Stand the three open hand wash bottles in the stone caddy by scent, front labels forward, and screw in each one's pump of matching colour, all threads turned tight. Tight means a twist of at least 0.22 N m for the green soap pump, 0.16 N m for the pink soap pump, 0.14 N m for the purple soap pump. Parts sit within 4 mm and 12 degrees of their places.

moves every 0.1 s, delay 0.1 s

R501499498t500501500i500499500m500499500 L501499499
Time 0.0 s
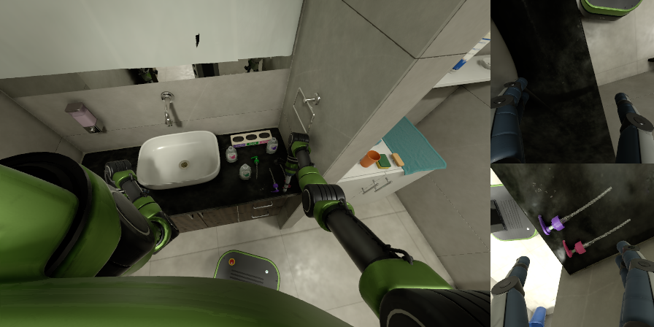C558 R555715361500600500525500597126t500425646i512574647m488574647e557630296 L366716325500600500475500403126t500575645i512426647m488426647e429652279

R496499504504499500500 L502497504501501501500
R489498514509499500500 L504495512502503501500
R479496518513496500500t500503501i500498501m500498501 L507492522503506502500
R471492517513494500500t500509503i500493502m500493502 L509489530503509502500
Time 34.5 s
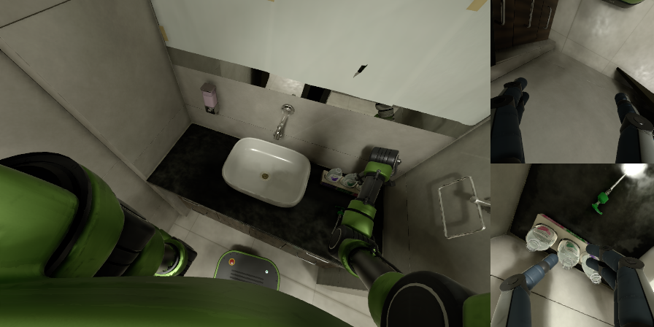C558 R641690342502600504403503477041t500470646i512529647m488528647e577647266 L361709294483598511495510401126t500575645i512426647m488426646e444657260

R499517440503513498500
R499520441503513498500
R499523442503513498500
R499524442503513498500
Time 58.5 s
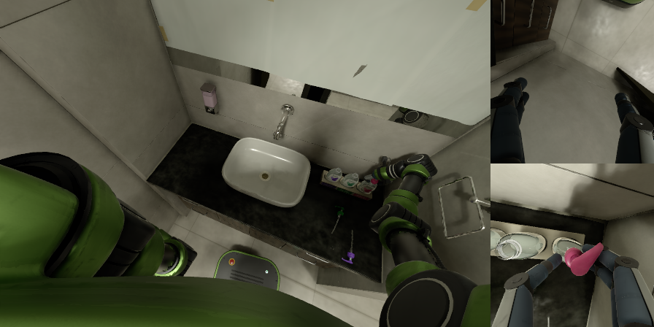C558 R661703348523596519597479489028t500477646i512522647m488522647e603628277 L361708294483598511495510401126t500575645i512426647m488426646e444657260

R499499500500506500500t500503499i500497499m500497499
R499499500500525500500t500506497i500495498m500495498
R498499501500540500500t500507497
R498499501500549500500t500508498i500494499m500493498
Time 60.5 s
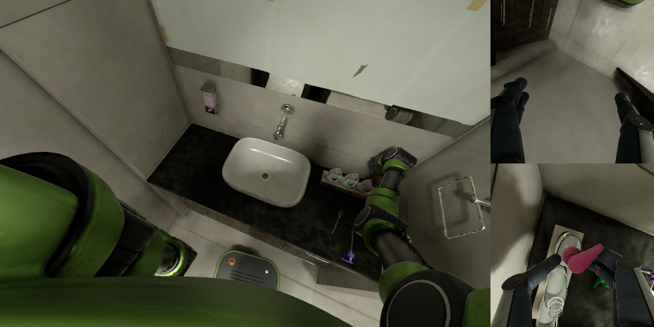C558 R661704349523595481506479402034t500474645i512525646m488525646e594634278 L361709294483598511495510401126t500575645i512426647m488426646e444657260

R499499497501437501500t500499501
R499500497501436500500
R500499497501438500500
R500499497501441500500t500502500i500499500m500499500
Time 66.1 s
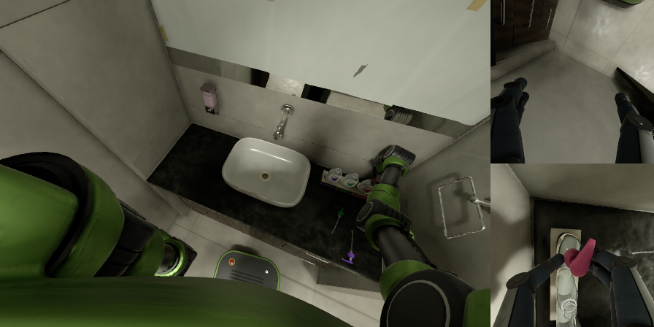C558 R662704350513596474468480407022t500480644i512519646m488520646e595631281 L361709294483598511495510401126t500575645i512426647m488426646e444656260

R499499499500494500500t500498500i500502500m500501500
R498499498500474500500t500497500i500504500m500502500
R497499497500458500500t500496500i500504500m500504500
R497499497500449500500t500495501i500505500m500505500
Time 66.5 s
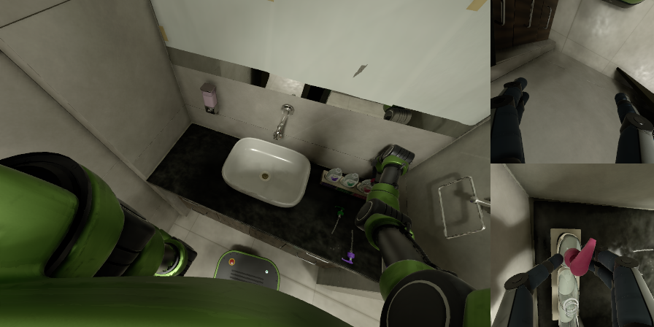C558 R662704350516596475477479405027t500477644i512522646m488522646e595631281 L361709294483598511495510401126t500575645i512426647m488426646e444656260

R497499497501442500500t500496501
R498500497501437501500
R499500497501435501500t500498500
R500499497500434500500m500501500
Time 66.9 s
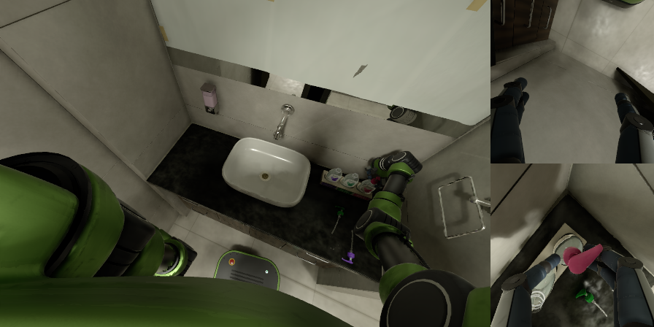C558 R661704349528596491544479413036t500473645i512526646m488526646e595635276 L361709294483598511495510401126t500575645i512426647m488426646e444657260

R500499497501435500500
R500499497500438500500t500501500i500499500m500499500
R500498497500443501500t500502500m500498500
R500498497500449501500t500501500i500500501m500499500
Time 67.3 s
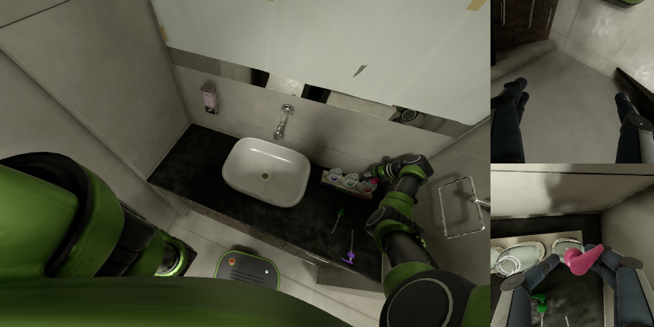C558 R661704349526596514593479469037t500473645i512526646m488526647e601631276 L361708294483598511495510401126t500575645i512426647m488426646e444657260

R500498497500464501500t500501500i500499500m500499500
R499498498500481501500t500505499i500496499m500496499
R499498499500493500500t500508498i500493499m500494499
Rt500508498i500493499m500493499
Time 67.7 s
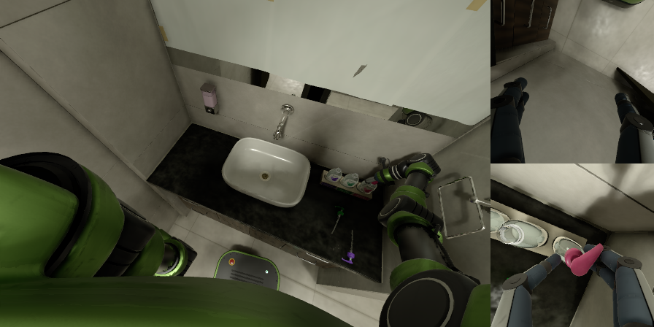C558 R661704348518596523598480507031t500476645i512524646m488524646e607623280 L361708294483598511495510401126t500575645i512426647m488426646e444656260

Rt500497501i500501501m500501501
Rm500503501
Rt500497502i500501501m500501501
R499500499500501500500t500507499i500494499m500494499
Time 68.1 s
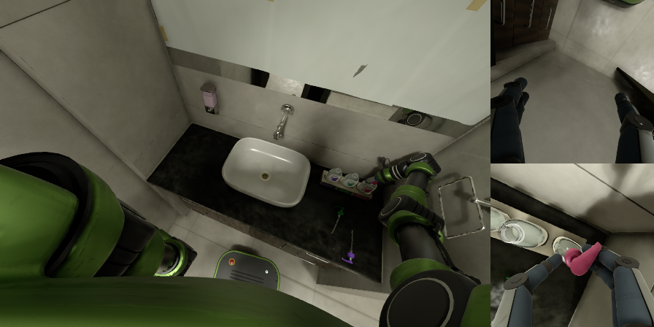C558 R661704348518596523598480508030t500476645i512523647m488523647e608622280 L361708294483598511495510401126t500575645i512426647m488426646e444657260

R498500499500503500500t500515495i500488496m500488496
R498500499500505500500t500504500i500495500m500495500
R498500499500507500500t500503499i500498499m500497499
R498500499500512500500t500509497i500493498m500491498
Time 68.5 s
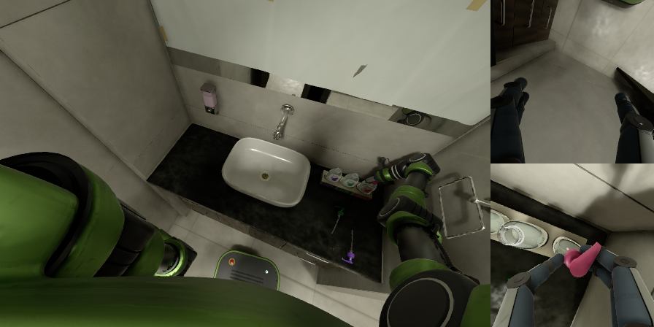C558 R661704348519596522598480504023t500480645i512520646m488521647e607623280 L361708294483598511495510401126t500575645i512426647m488426646e444657260

R498500500500519500500t500516493i500487495m500486495
R498500500500524500500t500516494m500485495
R499499500500526500500
R499499500501526500500m500484494
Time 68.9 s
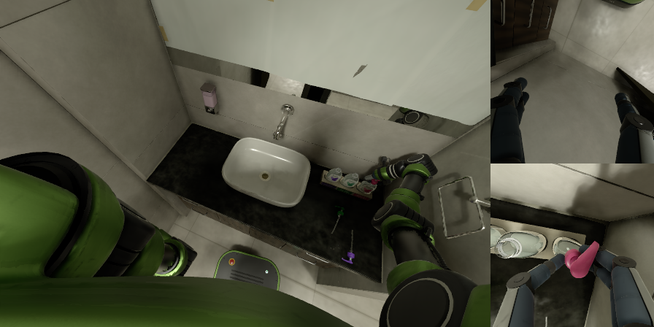C558 R661704349523596517596480482021t500482644i512518646m488521647e604627278 L361708294483598511495510401126t500575645i512426647m488426646e444657260

R499499500501526500500
R499499500501522500500
R499499500500517500500
R499500500500512500500
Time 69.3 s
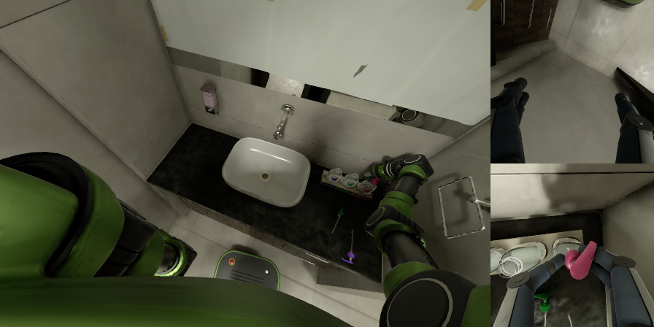C558 R661704349527596510587480456020t500482644i512517645m488521647e601631276 L361708294483598511495510401126t500575645i512426647m488426646e444657260

R500499499500497500500
hold
hold
hold
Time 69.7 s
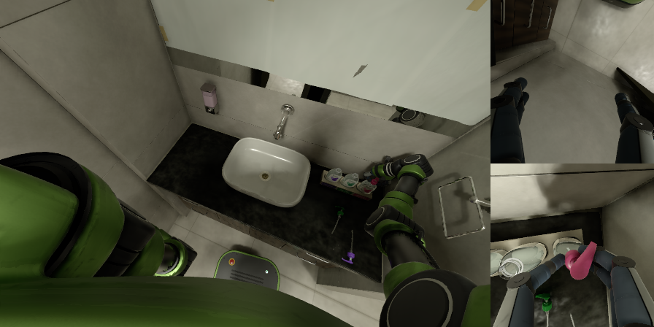C558 R661704349527596510588480456020t500482644i512517645m488521647e601631276 L361709294483598511495510401126t500575645i512426647m488426646e444657260

hold
R499499498500493500500
R499499498500486500500t500511497i500493498m500487496
R500499498500485500500t500504499i500497499m500496499
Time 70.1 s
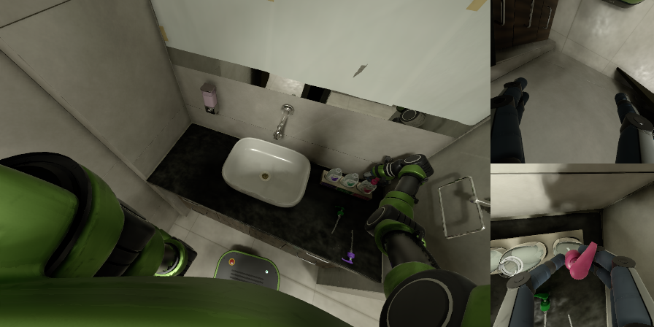C558 R661704349526596511590480461020t500482644i512517645m488521646e601631276 L361709294483598511495510401126t500575645i512426647m488426646e444657260

R502499498501488500500t500499500i500501500m500501500
Rt500498500i500502500m500502500
R502498498t500497500i500503500m500503500
R500491497t500496500i500504500m500504500
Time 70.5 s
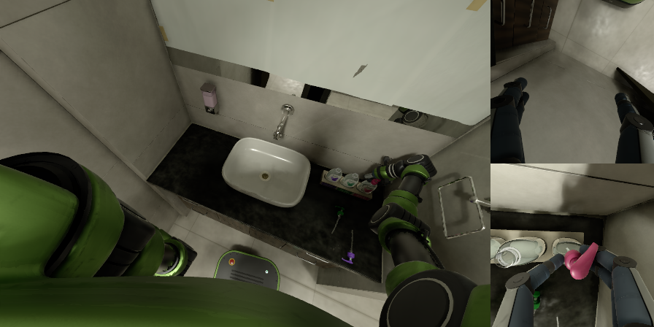C558 R661704349524596515594481473024t500479644i512519646m488523647e603629277 L361708294483598511495510401126t500575645i512426647m488426646e444657260

R500482497t500491501i500509501m500507500
R499472496499500499500m500505500
R498465494
R494459492498501499500i500503500
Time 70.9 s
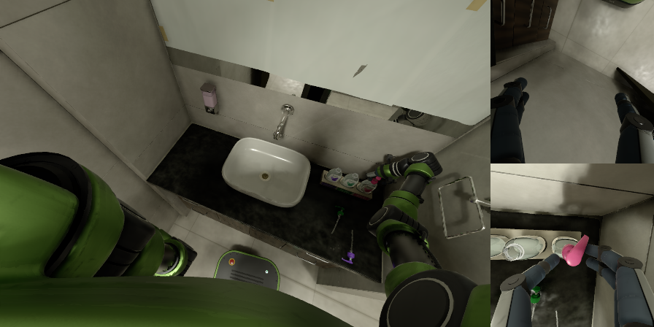C558 R661697348525596515594480473039t500471645i512527647m488529647e602630276 L361708294483598511495510401126t500575645i512426647m488426646e444657260

R488459489497502499500
R480465484495504500500
R472478478493507502500
R466497474493509505500
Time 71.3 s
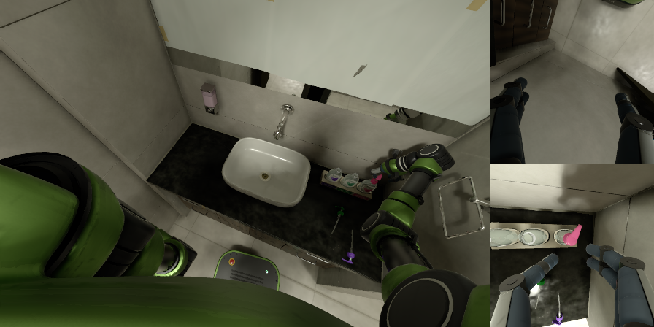C558 R657684344526596510593478471042t500470645i512529646m488529647e598634273 L361708294483598511495510401126t500575645i512426647m488426646e444657260

R463515472493510507500
R463531472494509508500
R465540473496509509500
R468546474497509510500
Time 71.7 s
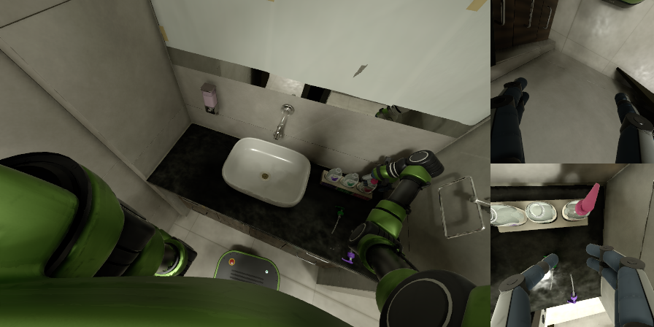C558 R644690334519598500591483462042t500470645i512529646m488529647e591641267 L361709294483598511495510401126t500575645i512426647m488426646e444657260

R470548474498509510500
R471549476498508509500
R472548477499507508500
R474544479499507508500
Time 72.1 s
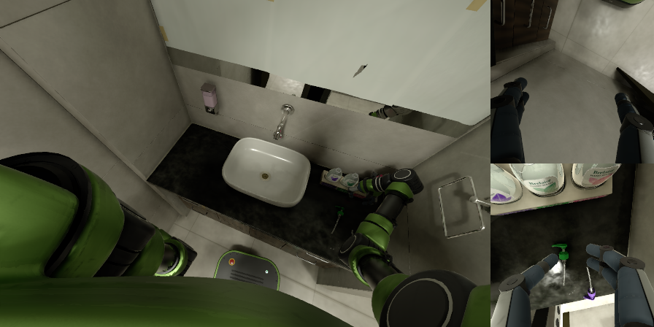C558 R633707326507600496588492453042t500470645i512529646m488529647e584647260 L361709295483598511495510401126t500575645i512426647m488426646e444657260

R477540480499507507500
R481532484499506506500
R486525487500504504500
R492515492
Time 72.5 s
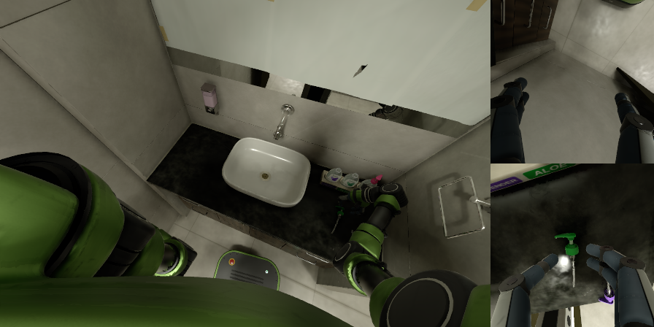C558 R625721320498600494584498446042t500470645i512529646m488529647e580650255 L361709295483598511495510401126t500575645i512426647m488426646e444657261

hold
R499501499
hold
hold
R500505499t500502500i500498500m500498500
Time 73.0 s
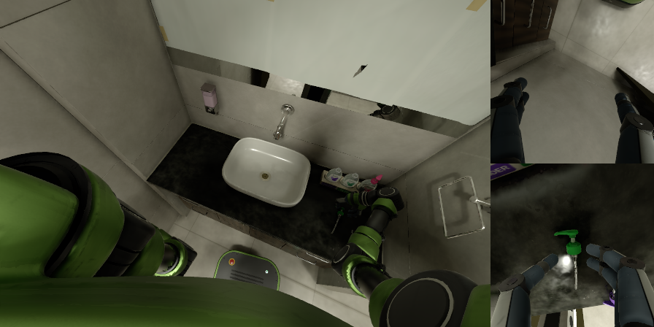C558 R624724318497600495584500445042t500470645i512529646m488529647e579651254 L361709295483598511495510401126t500575645i512426647m488426646e444657260

R500511499t500506499i500496499m500495499
R500518499500501500500t500501500i500499500m500498500
R500521500t500504499i500496499m500496499
R500520500t500499500i500499500m500499500
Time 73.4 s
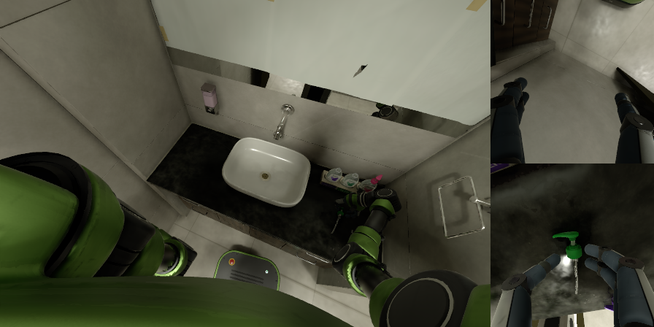C558 R624728318497600494583500445036t500473645i512527646m488526647e579650254 L361709295483598511495510401126t500575645i512426647m488426646e444657261

R499516499m500500501
R499510499t500499501m500501501
Ri500500501
hold
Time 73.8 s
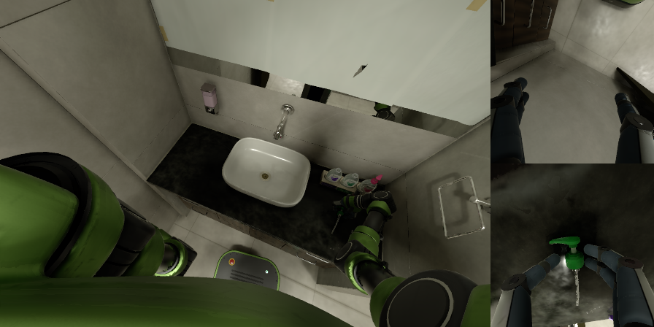C558 R624733318497600494583500444036t500473645i512526646m488526647e581650256 L361709295483598511495510401126t500575645i512426647m488426646e444657260

Rt500504500i500497500m500495499
Rt500505500i500495500m500494499
Rt500505500i500495500m500494500
Rt500505500i500495500m500495500
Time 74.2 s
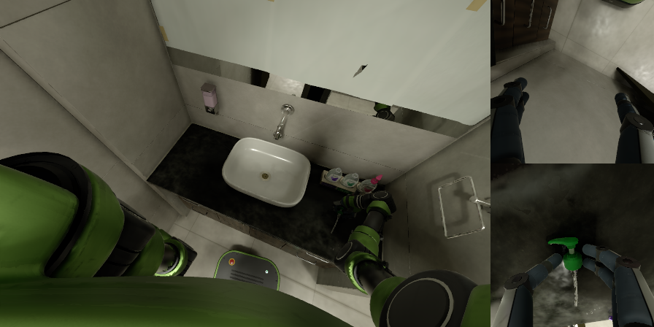C558 R624733319497600494583500444028t500477645i512523647m488522646e581649256 L361709295483598511495510401126t500575645i512426647m488426646e444657261

Rt500501500i500495500m500501500
Rt500503499i500498500m500497499
Rt500507497i500497498m500493497
Rt500510496i500495498m500490497
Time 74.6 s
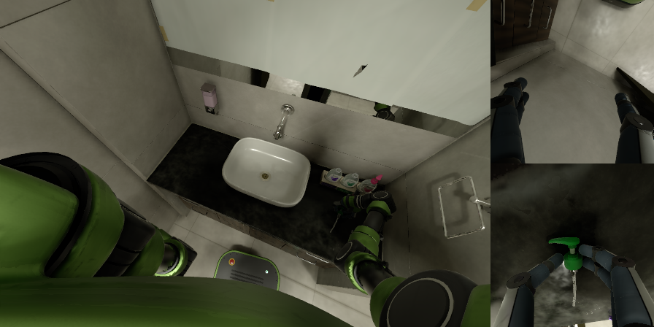C558 R624733319497600494583500444024t500479645i512518647m488522647e581649256 L361709295483598511495510401126t500575645i512426647m488426646e444657260

hold
Ri500496499m500489497
Rt500508498
hold
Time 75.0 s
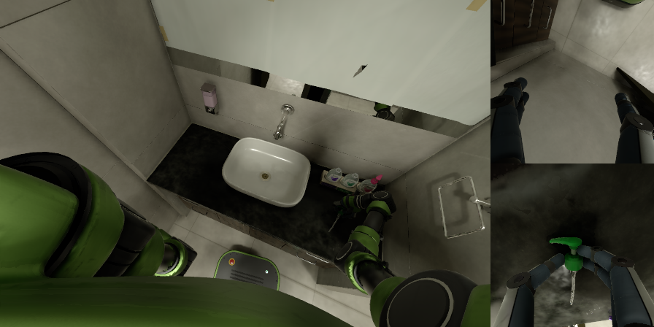C558 R624734319497600494583500444020t500481644i512515645m488521647e581649256 L361709295483598511495510401126t500575645i512426647m488426646e444657260

hold
R500492499
R500483499
R501470501503499499500
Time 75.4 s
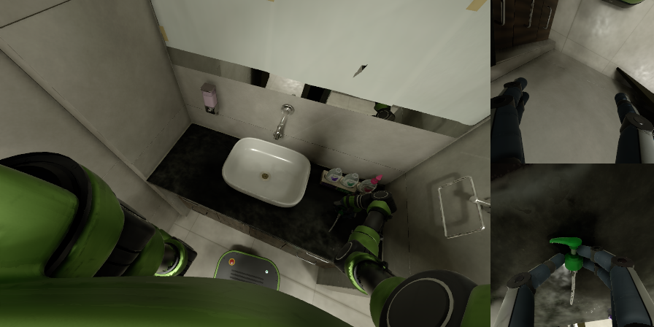C558 R624732318497600494583500445020t500481644i512515645m488522647e581650256 L361709295483598511495510401126t500575645i512426647m488426646e444657260

R502461504507498497500
R504452509514496494500
R507447514520495491500
R509445520527493488500
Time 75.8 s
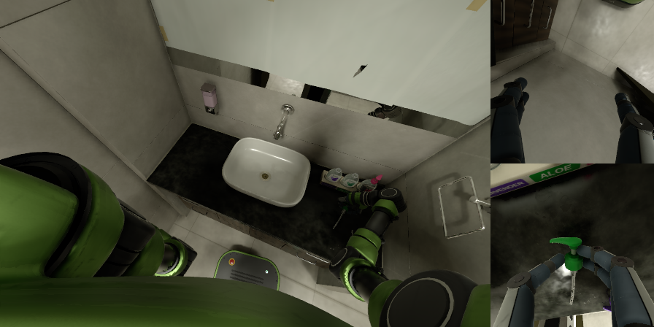C558 R625718321502600505585501447020t500481644i512515645m488522647e577652251 L361709295483598511495510401126t500575645i512426647m488426646e444657260

R512446525533493486500
R513449528537493484500
R515451530539493483500
R516454532540493481500
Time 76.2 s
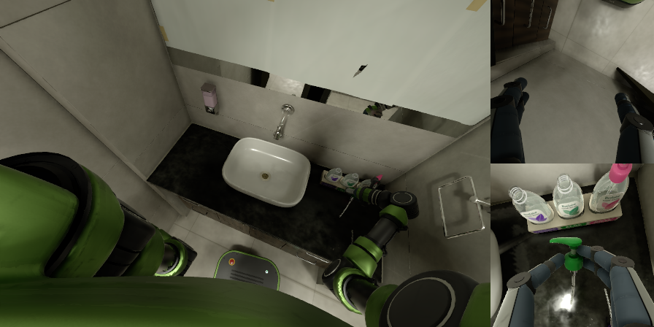C558 R629700331516589543590505456020t500481644i512515645m488522647e571654245 L361709295483598511495510401126t500575645i512426647m488426646e445657261

R517455533540494480500
R517457533540495480500
R518458533539495481500
R517460531536496482500
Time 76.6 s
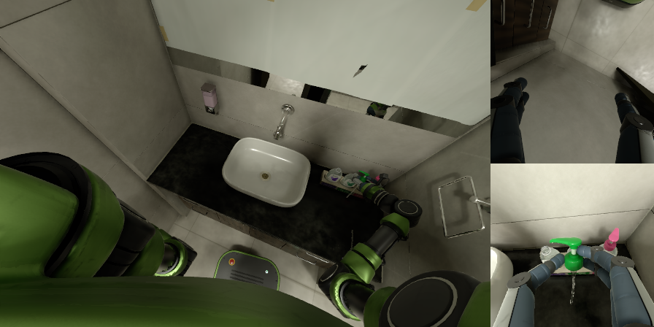C558 R636683344529553580594502465020t500481644i512515645m488522647e568655241 L361709295483598511495510401126t500575645i512426647m488426646e445657261

R516464528533497483500
R512470522527498486500
R509478516520498490500
R505486508512499494500
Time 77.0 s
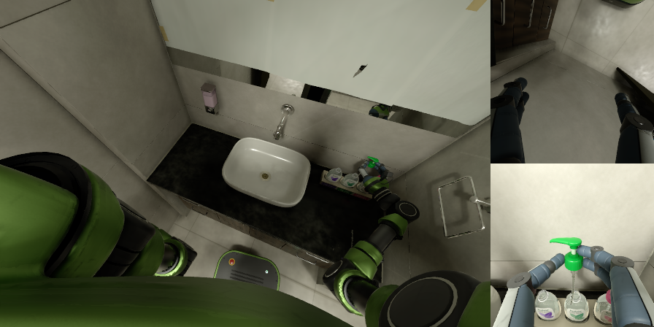C558 R641670354532514594595496468020t500481644i512515645m488522647e571654244 L361709295483598511495510401126t500575645i512426647m488426646e444657261

hold
hold
hold
hold
Rt500507498m500488496
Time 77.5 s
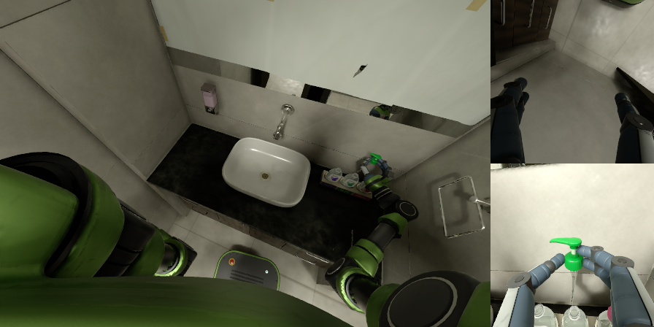C558 R642668356531506595595495469020t500481644i512515645m488522647e573654245 L361709295483598511495510401126t500575645i512426647m488426646e444657261

hold
R500500500
hold
hold
